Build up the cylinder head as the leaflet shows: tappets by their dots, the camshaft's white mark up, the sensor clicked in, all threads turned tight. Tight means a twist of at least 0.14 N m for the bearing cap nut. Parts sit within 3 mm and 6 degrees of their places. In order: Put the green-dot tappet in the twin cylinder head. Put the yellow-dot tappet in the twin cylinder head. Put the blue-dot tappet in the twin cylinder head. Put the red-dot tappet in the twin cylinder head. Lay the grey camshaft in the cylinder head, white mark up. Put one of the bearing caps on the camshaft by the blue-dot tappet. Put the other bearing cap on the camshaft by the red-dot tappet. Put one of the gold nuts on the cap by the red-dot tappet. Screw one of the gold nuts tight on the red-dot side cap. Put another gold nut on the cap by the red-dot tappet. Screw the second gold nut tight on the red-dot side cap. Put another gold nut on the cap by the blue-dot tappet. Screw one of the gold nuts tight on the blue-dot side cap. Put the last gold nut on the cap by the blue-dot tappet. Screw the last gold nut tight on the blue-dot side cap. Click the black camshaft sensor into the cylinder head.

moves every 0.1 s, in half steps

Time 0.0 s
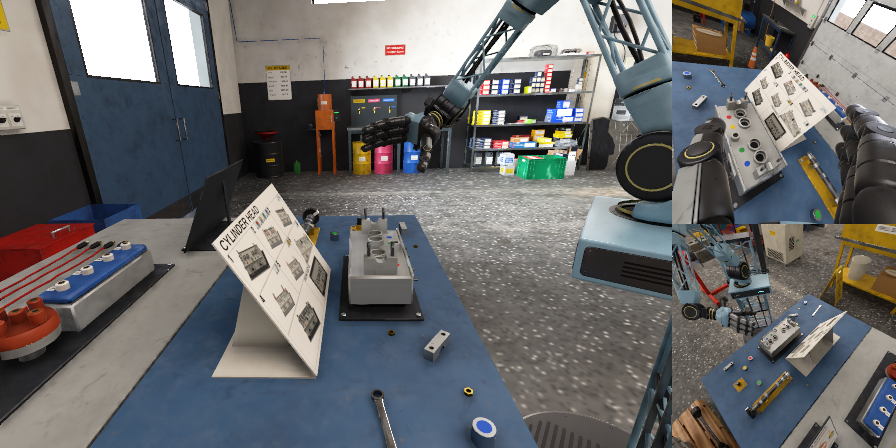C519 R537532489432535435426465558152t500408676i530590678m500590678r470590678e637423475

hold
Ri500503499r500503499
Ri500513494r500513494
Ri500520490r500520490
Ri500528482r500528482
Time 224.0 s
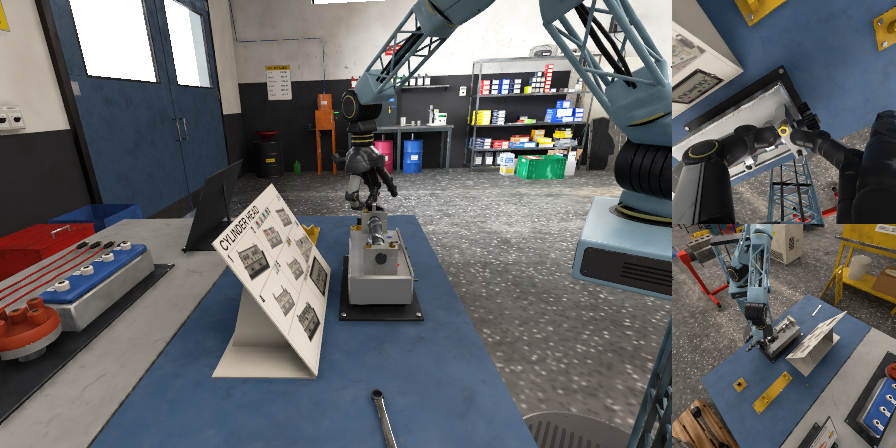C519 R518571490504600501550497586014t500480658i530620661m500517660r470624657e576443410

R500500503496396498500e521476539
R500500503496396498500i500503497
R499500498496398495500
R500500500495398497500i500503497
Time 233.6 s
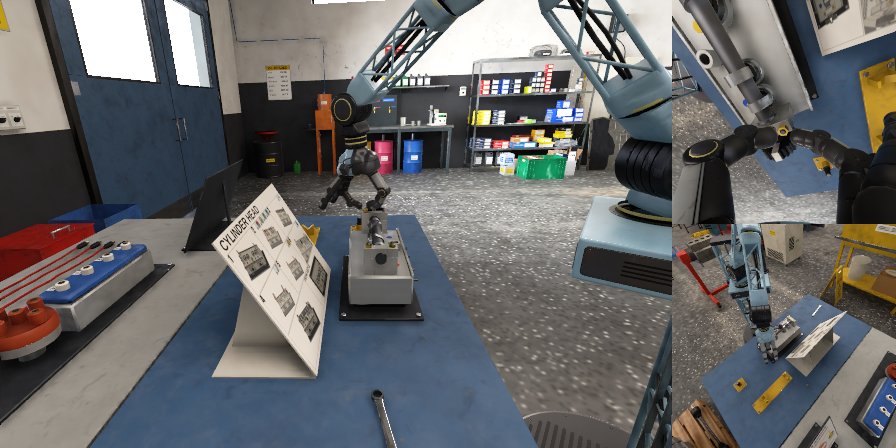C519 R517571490512599503410510543014t500480658i530625657m500518660r470624657e582437427

R500498500487400497500
R499500498487400497500
R500500500487402497500
R500500500487402497500e516492533
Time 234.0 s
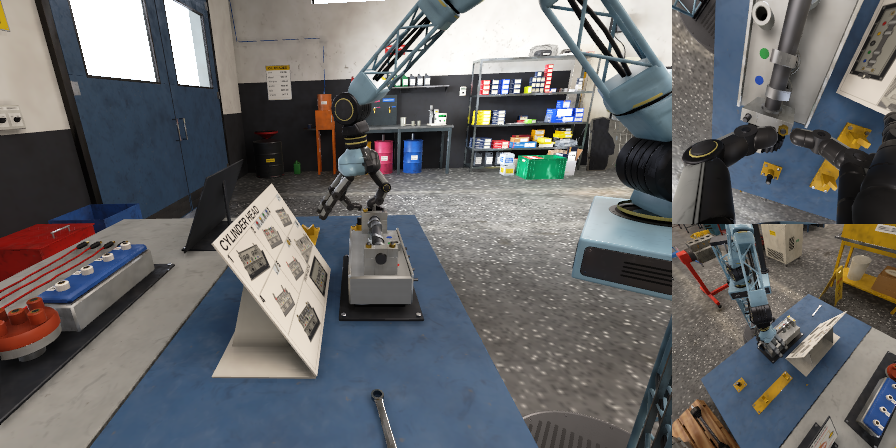C519 R517571490512599503404513474014t500480658i530625657m500518660r470624657e586435435

R500500500487402497500
R502500499487402497500
R503498500487402497500
R502500499487400497500
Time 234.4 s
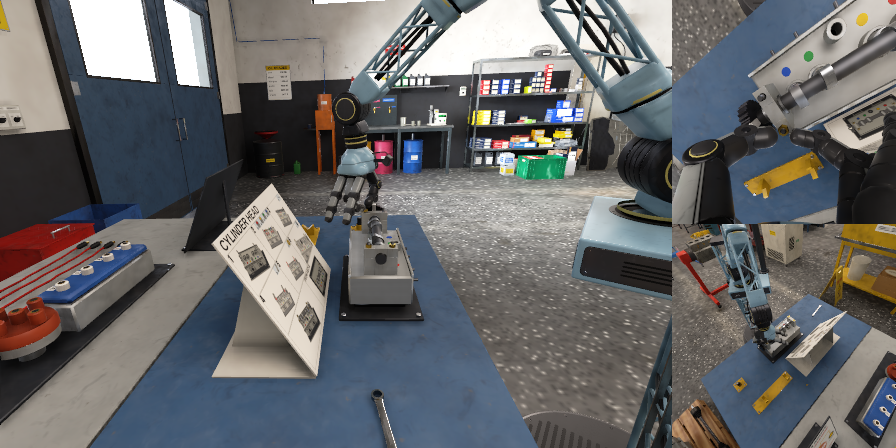C519 R517571489512599503445509417014t500480658i530625657m500518660r470624657e590433442

R500500500489400499500e515496529
R500500500489402499500
R502498499489402496500
R502500499489402496500
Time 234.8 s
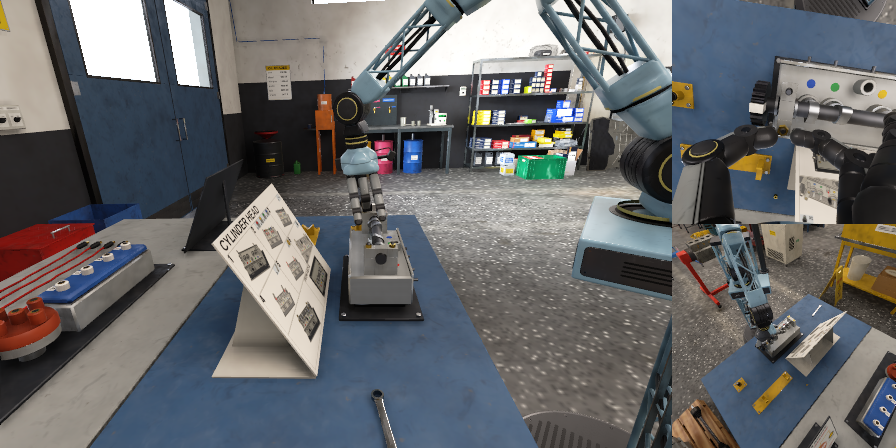C519 R517571489513599503513502401014t500480658i530625657m500518660r470624657e593433448

R501506502487402497500
R501508502487404497500
R501506502492432499500
R500502500497470500500
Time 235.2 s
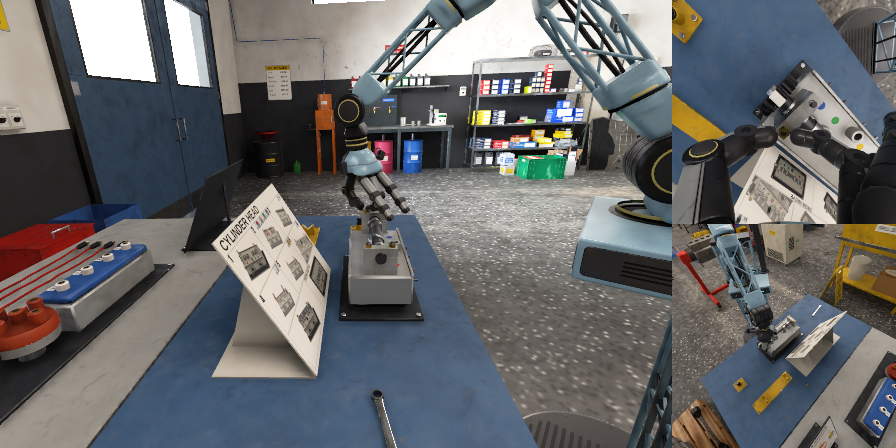C519 R517572489512599503564495423014t500480658i530625657m500518660r470624657e595433456

hold
hold
Rt500501500m500499500
Rt500505500m500495500
hold
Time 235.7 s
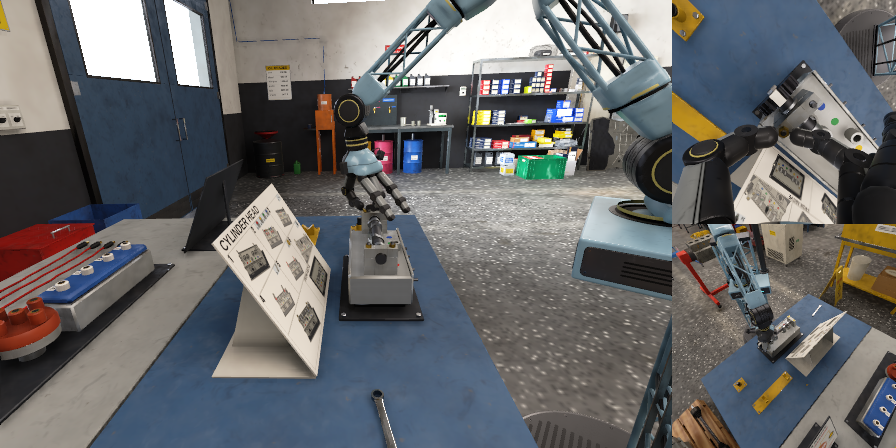C519 R517572489512599503564495423012t500481658i530625657m500516660r470624657e595433456

Rm500495500
Rt500504500m500495500
Rt500499500i500500501m500498499
R500502500500502500500t500501498i500496504m500496497r500495504
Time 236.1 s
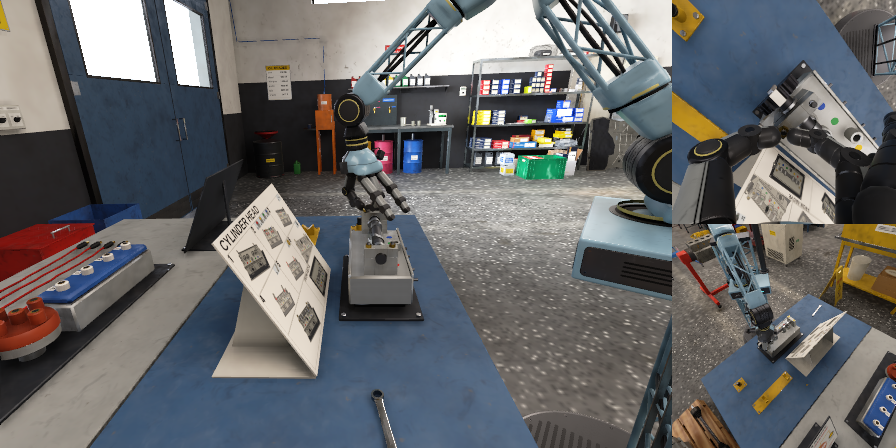C519 R517572489512599503564495423006t500484658i530625657m500514661r470624657e596433456

R500502500503530500500i500493506r500493506
R500502500507568502500t500503499i500493506m500495498r500493506e486500473
R497500500510592502500t500503499i500492506r500492506
R497500500513598503500i500492506r500492506
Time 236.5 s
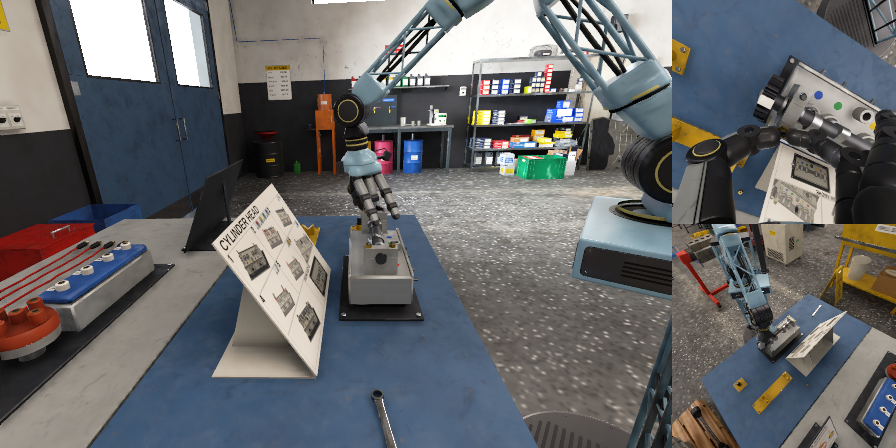C519 R517572489512599503530499405006t500483658i530618663m500513660r470617663e593433452

R498502501513598503500i500492506r500492505
R500502500513600503500i500492505r500493505
R498502501513600503500e481504461
R501502502513600503500r500496503
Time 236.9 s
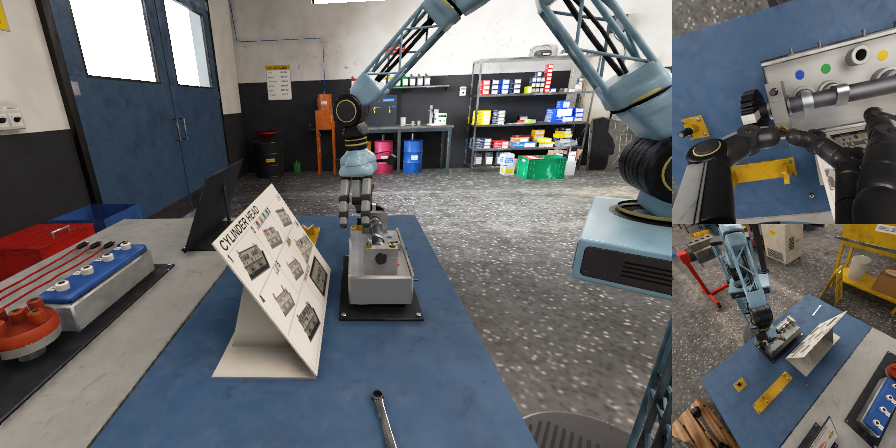C519 R517572489512599503460508409006t500483658i530608670m500512660r470608669e590433445

R501502502513600503500i500498501r500498501
R501502502511600504500
R501502502513600503500e480508462
R501502502513598503500i500499501m500497499r500499500
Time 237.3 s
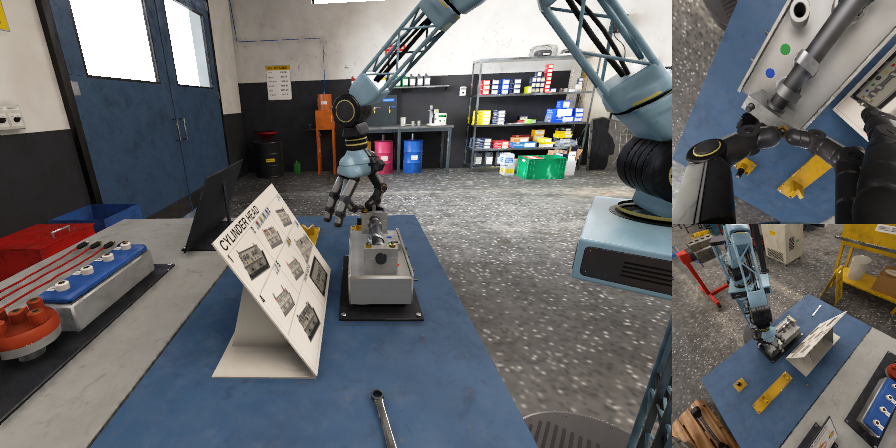C519 R517572490512599503410512458006t500483658i530606670m500512660r470606671e587434437

R500502500511598501500
R501502502511600504500e479512458
R500502500513600503500
R502500499513600503500
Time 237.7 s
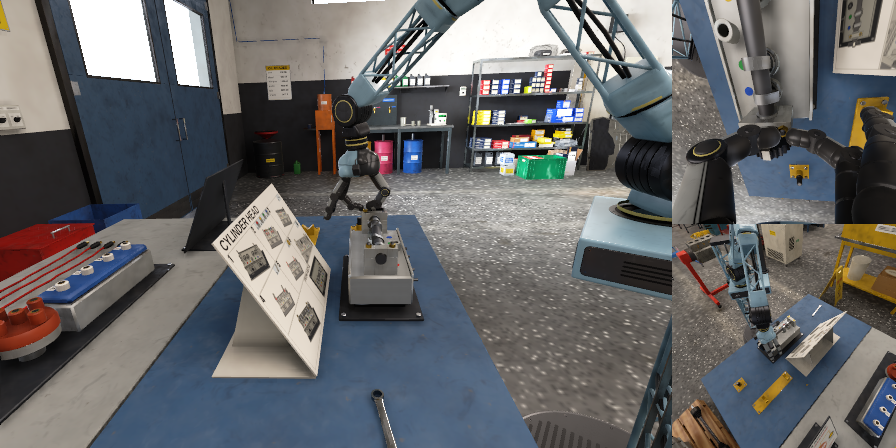C519 R517572490512599503405511528006t500483658i530606671m500512660r470605671e583437429

R500500500513600503500
R501500502513600503500
R500502500513598503500e476522458
R500502500511598504500
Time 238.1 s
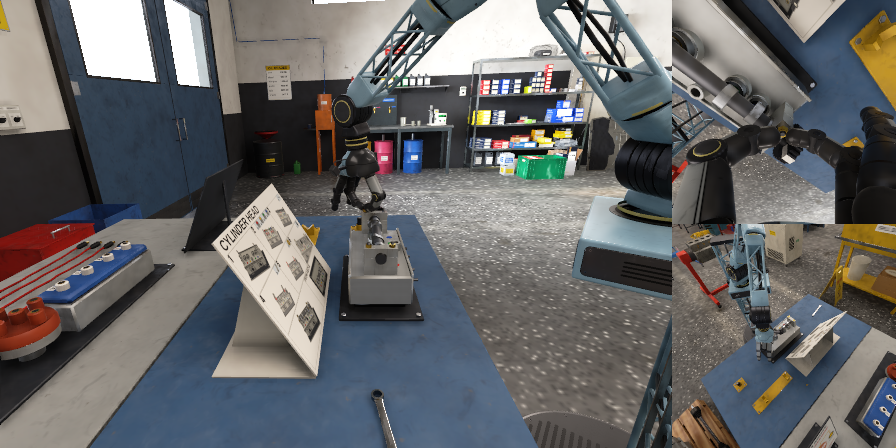C519 R517572490512599503446504584006t500483658i530605671m500512660r470605671e579440421

R502502499511600504500
R502502499511600501500e474528455
R502500499511600501500
R502502499513600503500
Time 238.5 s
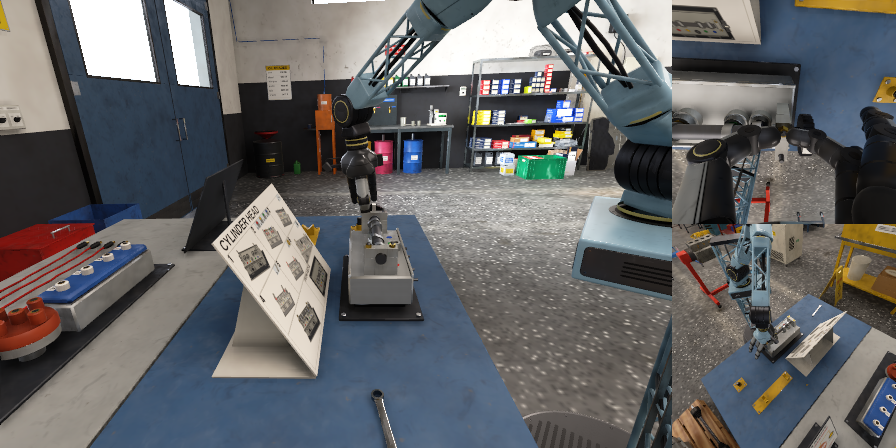C519 R517572490512599503514496599006t500484658i530605671m500513661r470605671e574445412

R503502500513600503500e472534453
R502502499511598501500
R500502500511598501500
R500502500513600503500
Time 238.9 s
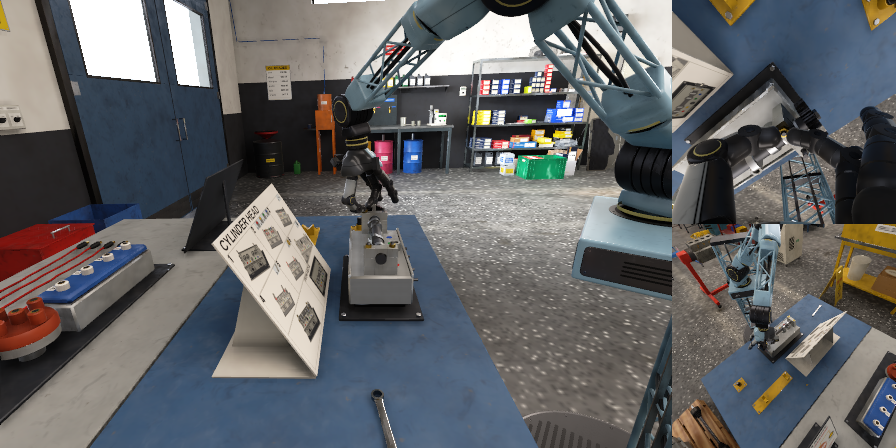C519 R518572490512599503575489565006t500484658i530605671m500513661r470605671e569452404

R500502500513600503500e474544455
R502502499513600503500
R502502499511598501500
R500502500511596501500e474550465
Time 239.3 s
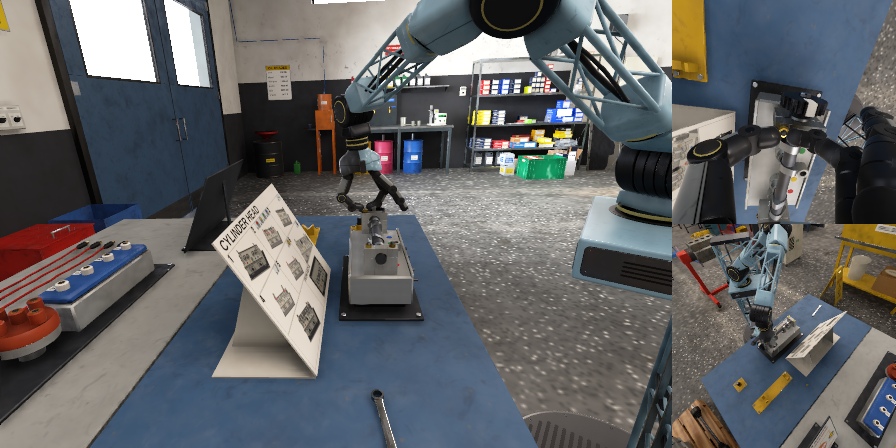C519 R518572490512599503599488499006t500484658i530605671m500513661r470605671e564460395

R500502500511596501500
R500502500513596503500
R500502500511596504500e479550471
R500502500510574502500
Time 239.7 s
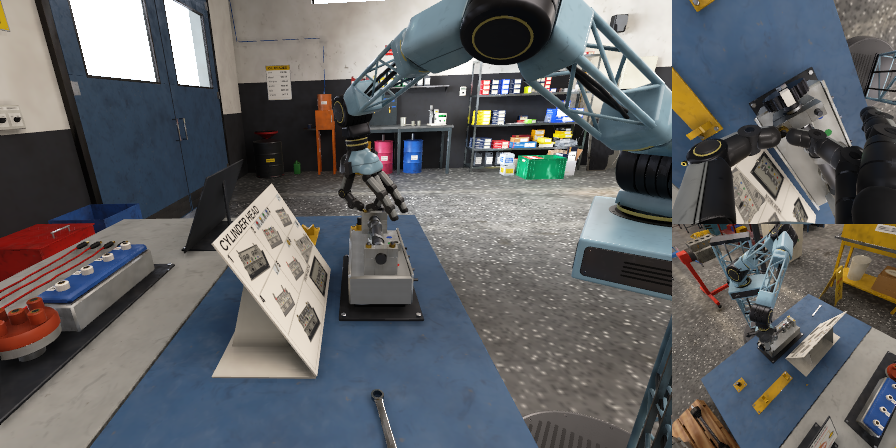C519 R517572490512599503576493436006t500484658i530605671m500513661r470605671e559470389

R500502500504538499500
R500500500500510500500
hold
hold
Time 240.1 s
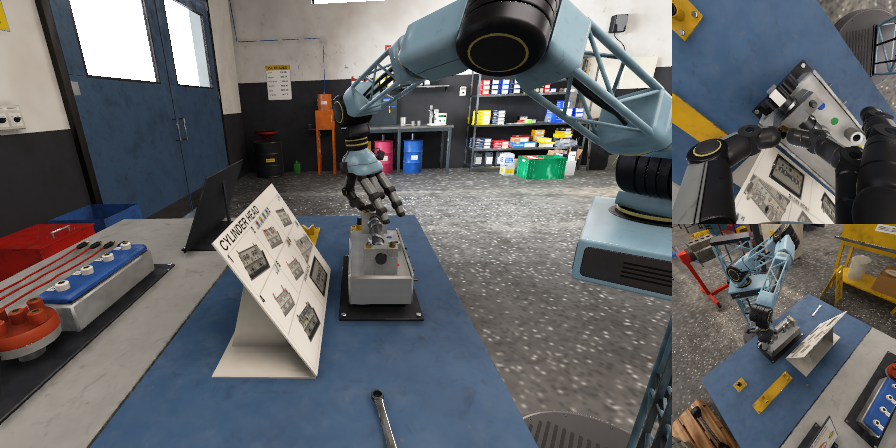C519 R517572489512599503564494423006t500484658i530605671m500513660r470605671e558473387

R501496502500496500500t500502499m500498499
R501492502499486498500t500501500m500499500
R501492502496456498500t500499500m500501500
R501496502490426498500
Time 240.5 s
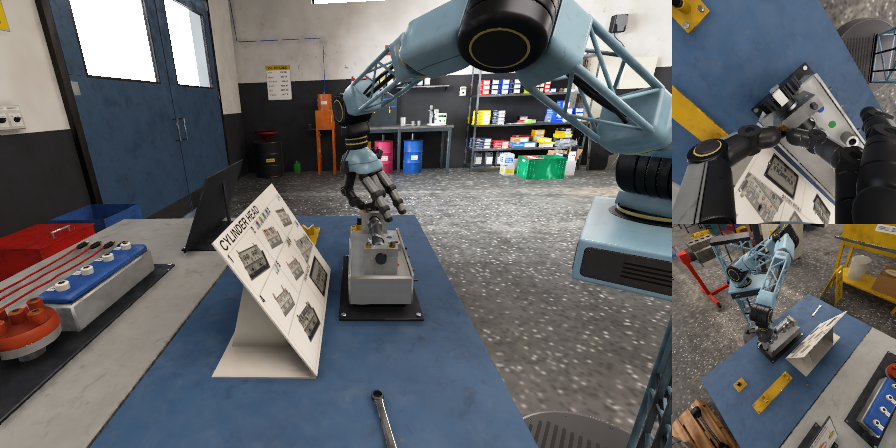C519 R517571490512599503573493433005t500484658i530605671m500513661r470605671e559471388

R503498500487408497500t500498500i500501499m500503500r500501499e521452526
R500500500487404497500t500496500i500510493m500505500r500510494
R499500498489404499500t500497500i500514490r500515490
R500498500489404499500i500514490m500502500r500515490e525456531
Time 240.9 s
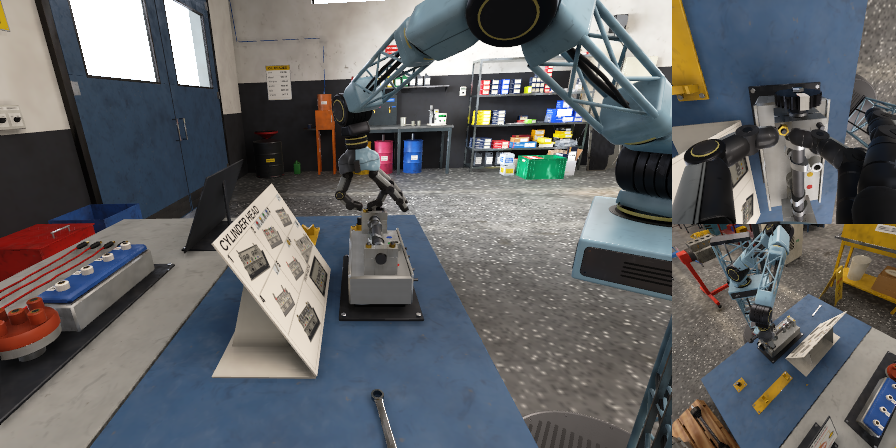C519 R517571489512599503599488493013t500481658i530613666m500517661r470613666e564461395

R501498502489402499500i500510492r500510492
R500500500489400496500i500507495r500506495
R501500502489400496500
R501498502487402497500e524462540
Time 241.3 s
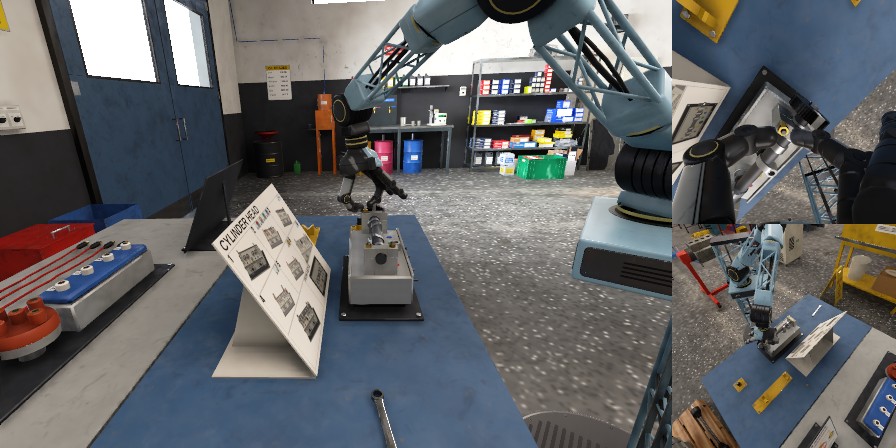C519 R518571490513599503579488560014t500480658i530624658m500517661r470621660e569452402

R500498503489402499500r500505496
R498500501489402499500
R500500500487402497500r500502498
R501498502487402497500e523472541
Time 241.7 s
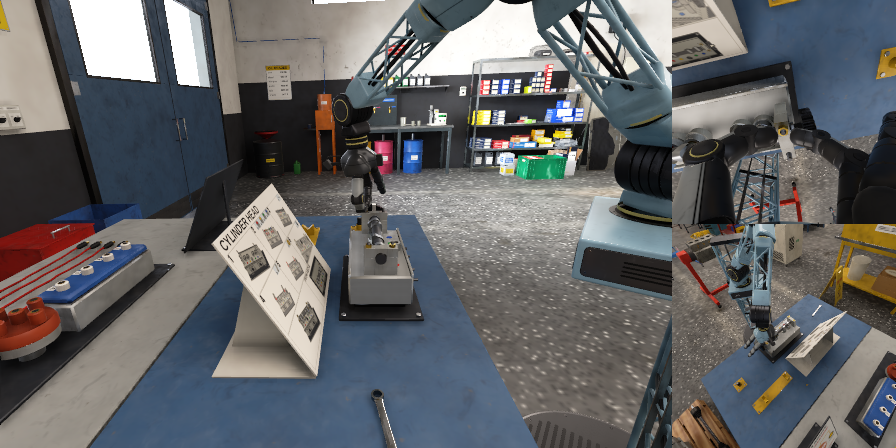C519 R517572490512599503521494598014t500480658i530624657m500517661r470625657e574445411

R498498501487400497500i500500499
R499500498487400497500
R500500500487402497500i500501499
R501500502487402497500
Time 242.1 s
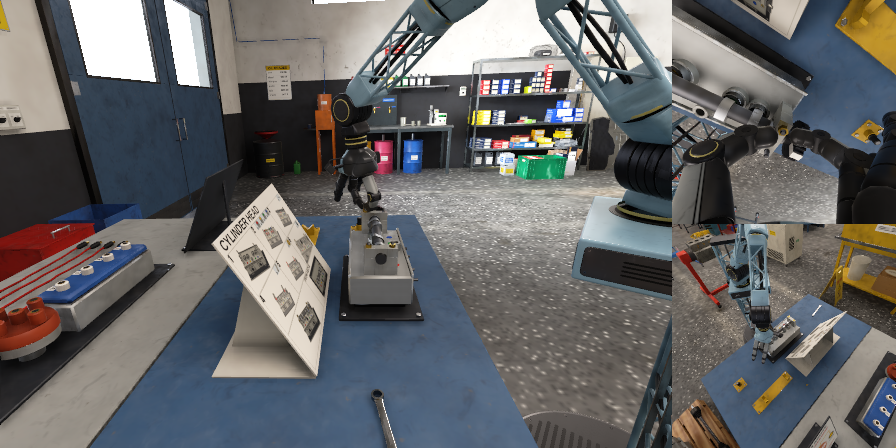C519 R517571490513599503452504588014t500480658i530624657m500517661r470624657e579440420

R500500500489402499500e520482538
R498500501489402499500
R499500498487402497500
R500498500489402496500
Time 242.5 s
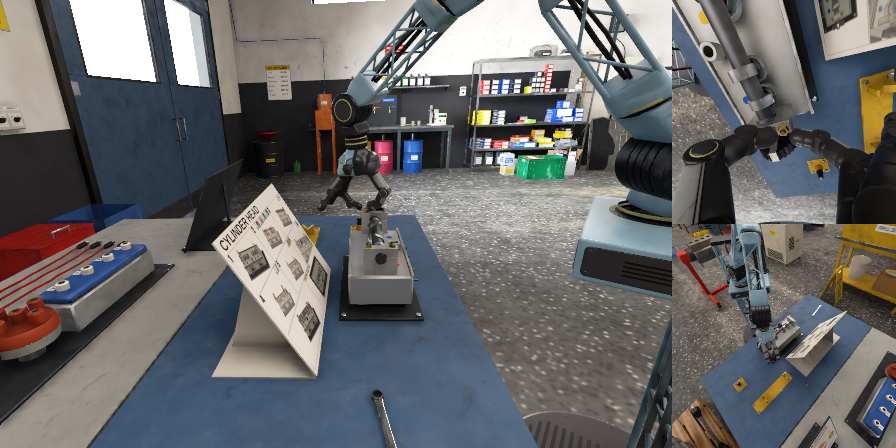C519 R517572490512599503407510535014t500480658i530625656m500517661r470624657e583437428

R500498500487402497500
R502500499487400497500e518490535
R500500500487400497500
R500500500487402497500
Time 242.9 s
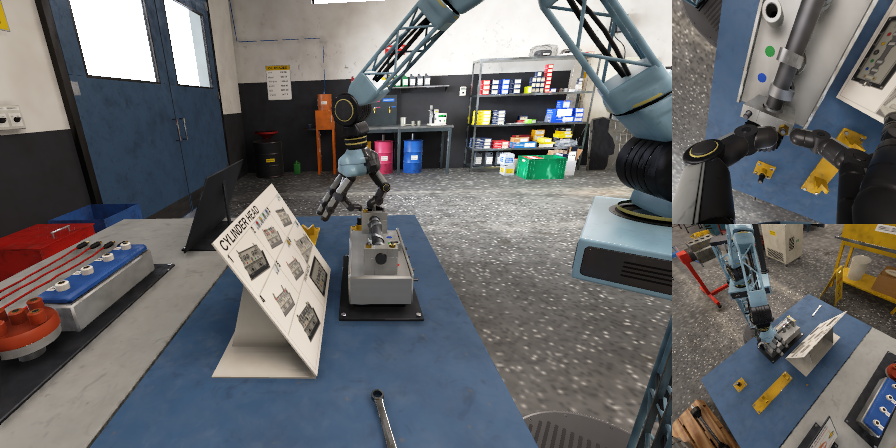C519 R517572490512599503407513465014t500480658i530625657m500517661r470624657e586435436

R500498500487402497500
R502500499487402497500
R502500499489402499500e517496530
R502500499489402499500
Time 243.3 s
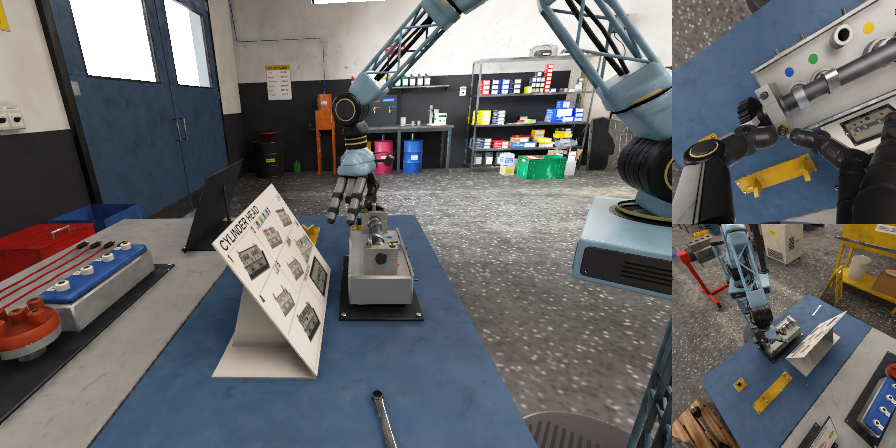C519 R517572489512599503453508412014t500480658i530625657m500517661r470624657e590433443

R500500500487402497500
R500500500489400496500
R501502502489400496500
R503504500487402497500
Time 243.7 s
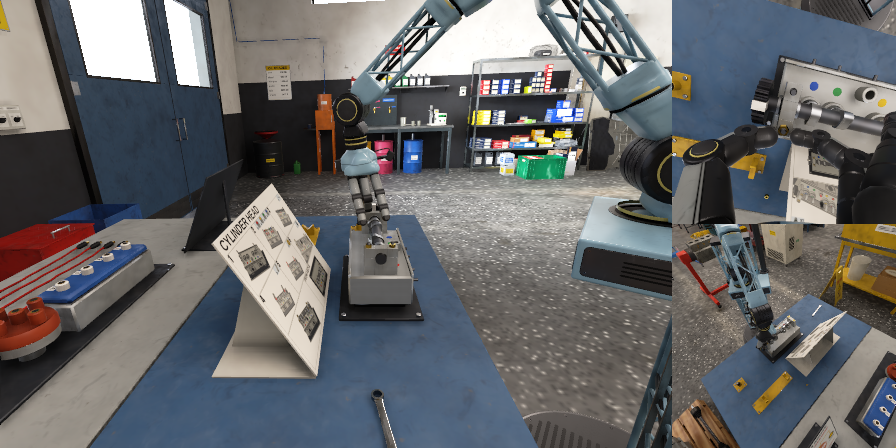C519 R517572489512599503522501402014t500480658i530625657m500517661r470624657e593433451

R503506500487404497500e511502532
R501506502492434499500
R499502498497470500500
hold
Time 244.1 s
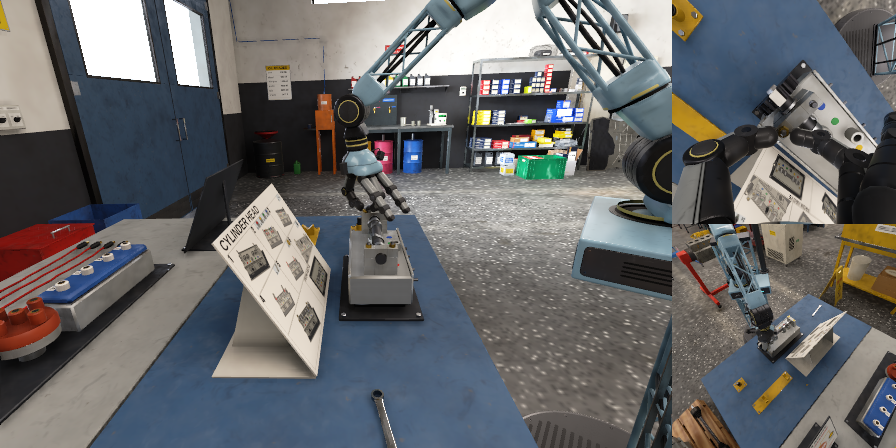C519 R517573489512599503564495424014t500480658i530625657m500517661r470624657e595433455

R500500500
Rt500501500m500498500
Rt500505500m500495500
Rm500494500
Rt500505500m500494499
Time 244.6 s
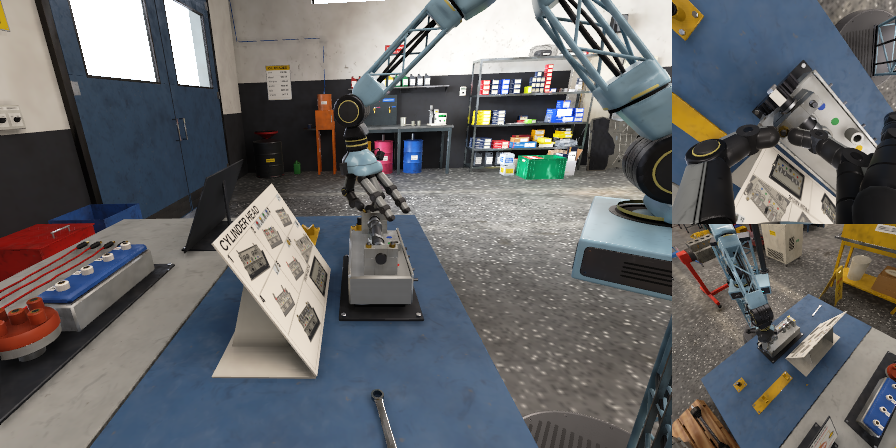C519 R517573489512599503564495424007t500483658i530625657m500514661r470624657e595433455

Rt500501500m500499499
Rt500501499i500498502m500496498r500498501
R500502500500502500500t500501498i500493506m500495497r500493506
R500502500503532500500t500502498i500493506r500493506
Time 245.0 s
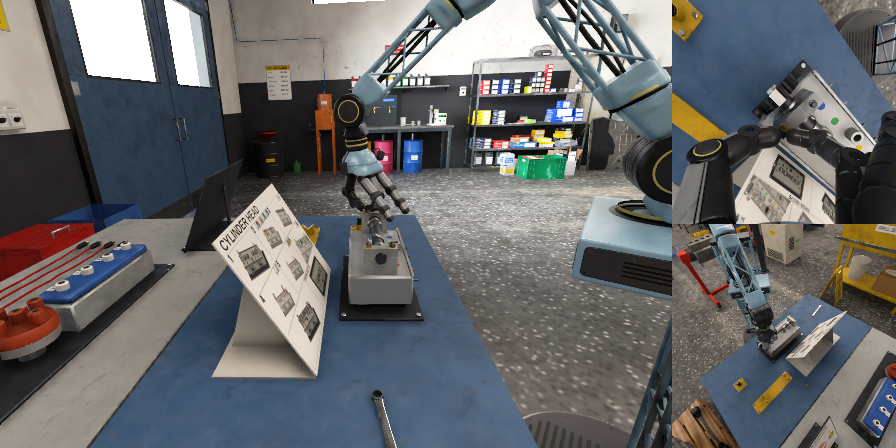C519 R517573489512599503563495422006t500484658i530621660m500513660r470621660e595433455

R500502500507568502500i500492506r500492506
R500502500511590504500i500492506r500492506
R498500501513598503500i500492506m500496499r500492506
R498500501513600503500i500492505r500492505e479502461
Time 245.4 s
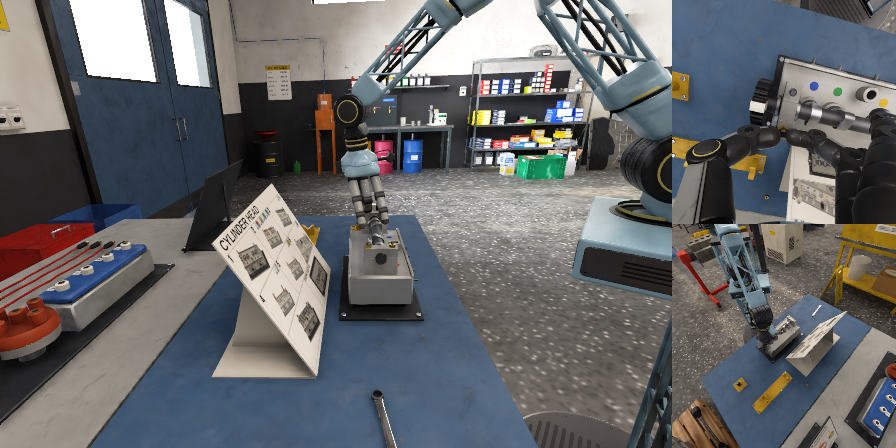C519 R517573489512599503504503400006t500483658i530612667m500512660r470612667e593433450

R498502501513600503500i500494504
R500502500513600503500
R501502502513600503500i500497502r500498501
R501502502511600504500e483508463
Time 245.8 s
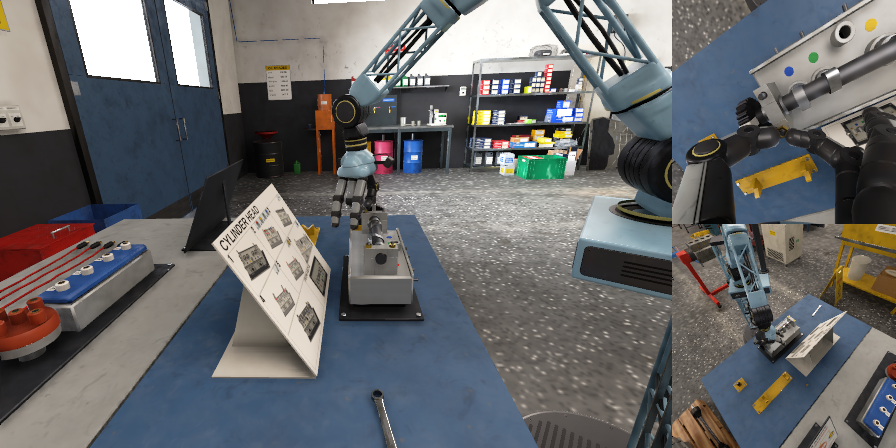C519 R517573489512599503437510423006t500483658i530607670m500512660r470606670e589434443

R501502502511598504500
R501502502511598501500
R501502502511600501500
R501502502513600503500
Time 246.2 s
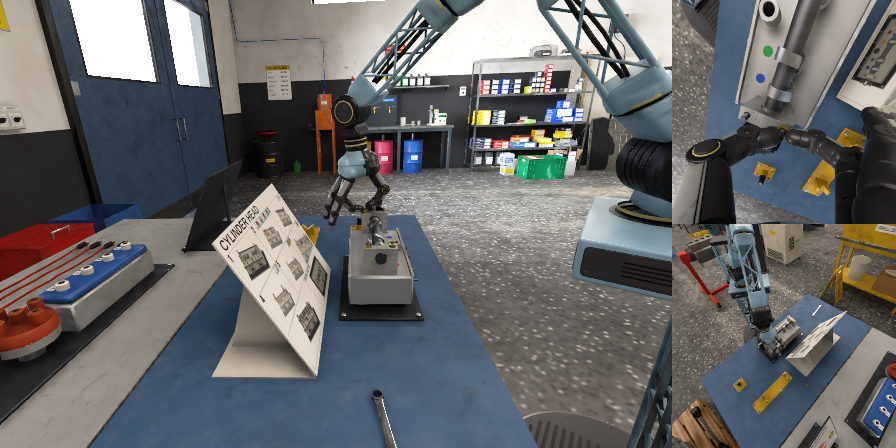C519 R517573490512599503402512483006t500483658i530606671m500512660r470606670e586435435

R501500502513600503500e479510458
R502500499513600503500
R502502499513600503500
R500502500513598503500
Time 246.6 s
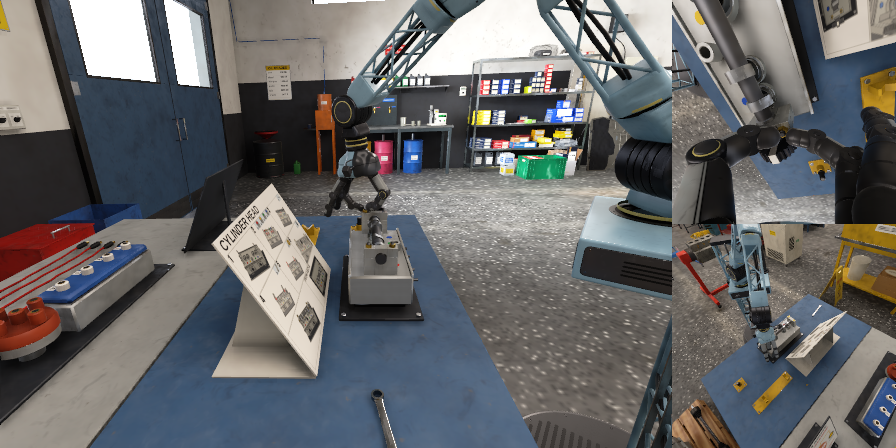C519 R517573490512599503415509553006t500483658i530606671m500512660r470606670e582437427

R501502502513598503500e478520456
R500502500513600503500
R502500499511600504500
R502500499511600504500e475524456
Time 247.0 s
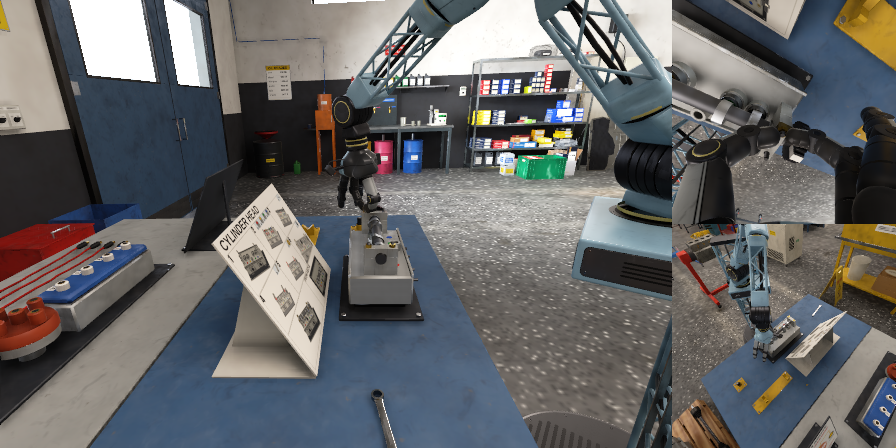C519 R517573490512599503470501595006t500483658i530606671m500512660r470606670e578441419

R502500499513600503500
R502502499511600501500
R502502499511598501500
R500502500513598503500e474534455
